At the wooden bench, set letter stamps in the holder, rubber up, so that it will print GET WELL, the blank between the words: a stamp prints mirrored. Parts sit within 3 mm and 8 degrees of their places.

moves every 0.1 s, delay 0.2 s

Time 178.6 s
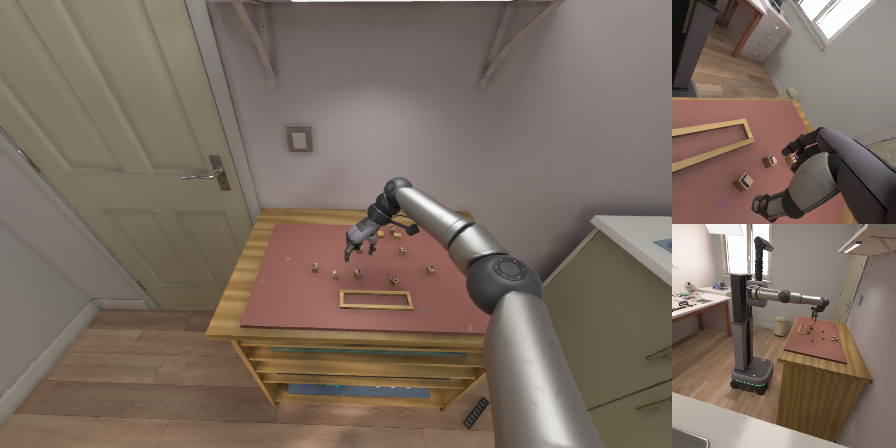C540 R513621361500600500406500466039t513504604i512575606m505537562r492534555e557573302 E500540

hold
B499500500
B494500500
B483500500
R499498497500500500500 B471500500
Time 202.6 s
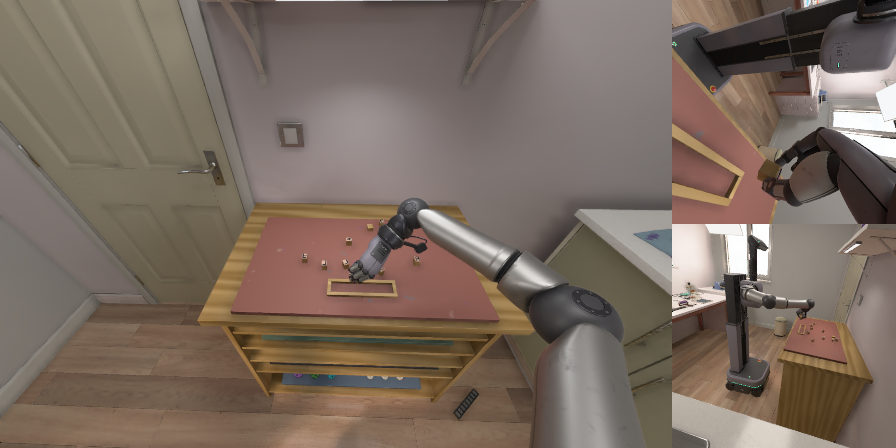C540 R509618342448582524458500409009t513523605i513553606m505536561r492534554e577578288 E500540

B549494500
B542494500
B533495500
B524497500
B515498500
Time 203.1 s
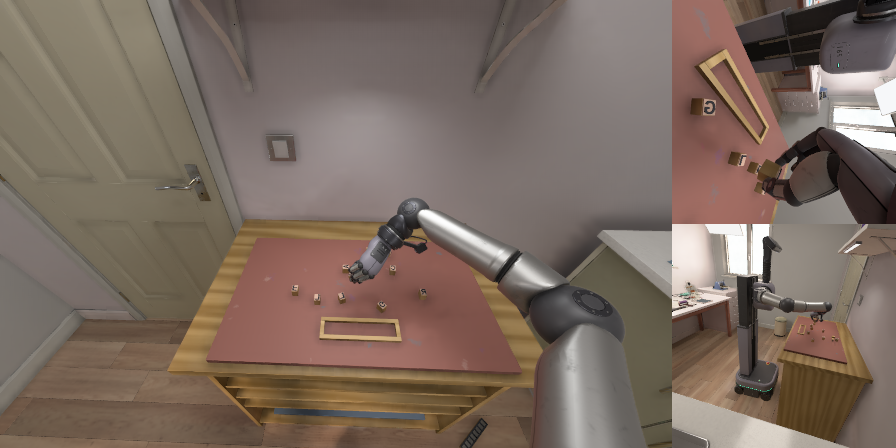C540 R509618342448582524458500409009t513523605i513553606m505536561r492534554e577578289 E500540

hold
hold
hold
hold
hold
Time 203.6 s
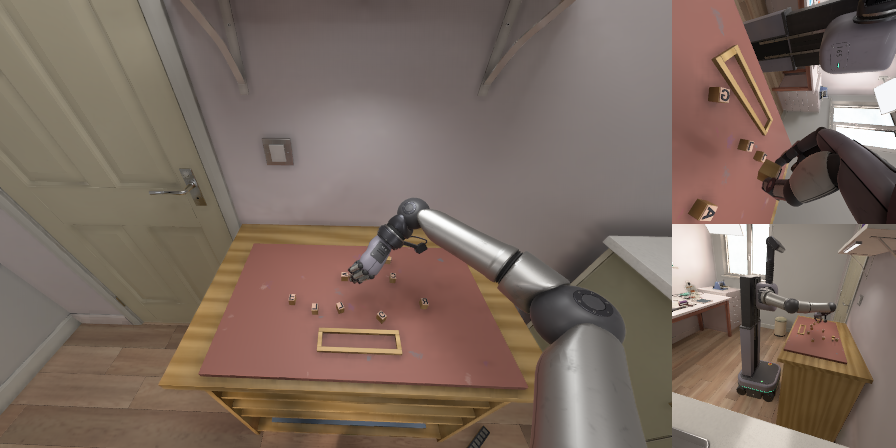C540 R509618342448582525458500409009t513523605i513553606m505536561r492534554e577578291 E500540

R500503500
R501506498
R502512497
R504516498
R505521498
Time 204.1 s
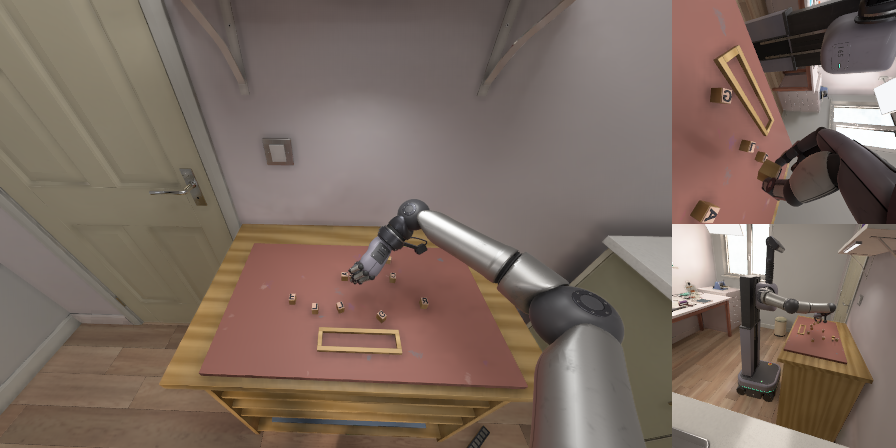C540 R509619342448582524458500409009t513523605i513553606m505536561r492534554e577578291 E500540

R506523498
R506524497
R505524497
R505523497
R504521498
